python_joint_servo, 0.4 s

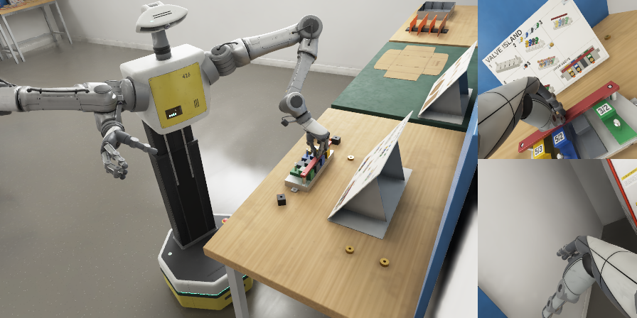R joints -53 114 68 144 -152 70 -11, 527 -325 434, 86 42 -31, 48 -86 17, 104, tips 9 -10 133, 25 112 135, 7 113 135, -11 113 131. L joints 80 86 -123 135 14 -60 121, 508 369 94, 2 1 -100, -94 -34 -2, 0, tips 17 -43 135, 25 -56 136, 6 -51 134, -11 -44 68. Torso joints 809. Base. Camera 1334 -508 935, -70 43 -57, 58 81 -11
right.servo_j([-0.925, 1.998, 1.185, 2.511, -2.655, 1.224, -0.195])
right.gripper.move(0.104)
right.move_thumb(0.009, -0.010, 0.133)
right.move_index(0.025, 0.112, 0.135)
right.move_middle(0.007, 0.113, 0.135)
right.move_ring(-0.011, 0.113, 0.131)
left.servo_j([1.397, 1.500, -2.153, 2.363, 0.251, -1.044, 2.110])
left.gripper.move(0.000)
left.move_thumb(0.017, -0.043, 0.135)
left.move_index(0.025, -0.056, 0.136)
left.move_middle(0.006, -0.051, 0.134)
left.move_ring(-0.011, -0.044, 0.068)
torso.move(0.809)
base.move(0.000, 0.000, 0.000)

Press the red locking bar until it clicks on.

right.servo_j([-0.920, 1.991, 1.190, 2.513, -2.646, 1.224, -0.204])
left.servo_j([1.445, 1.518, -2.179, 2.390, 0.285, -1.044, 2.092])
left.move_thumb(0.019, -0.060, 0.128)
left.move_index(0.023, -0.047, 0.132)
left.move_middle(0.006, -0.048, 0.132)
left.move_ring(-0.011, -0.044, 0.067)
torso.move(0.808)
